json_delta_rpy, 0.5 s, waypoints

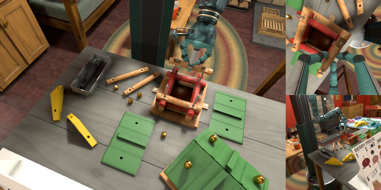R 379 79 127, 6 -6 -100, -89 46 -8, 23, tips 0 -25 152, 15 9 150, -15 9 150. Base. Camera 818 -150 590, -56 8 -82, 10 99 2

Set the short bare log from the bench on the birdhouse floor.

{"arm": {"position": {"x": -0.1, "y": 0.0, "z": -47.9}, "rotation": {"roll": 0.1, "pitch": -0.1, "yaw": 0.0}, "grip": 0.06, "thumb": {"thumb_x": 0.0, "thumb_y": 7.9, "thumb_z": -2.9}, "index": {"index_x": -3.7, "index_y": -2.2, "index_z": -1.9}, "middle": {"middle_x": 4.6, "middle_y": -2.8, "middle_z": -2.2}}, "base": {"forward": 0.4, "left": 0.0, "turn_left": 0.0}}
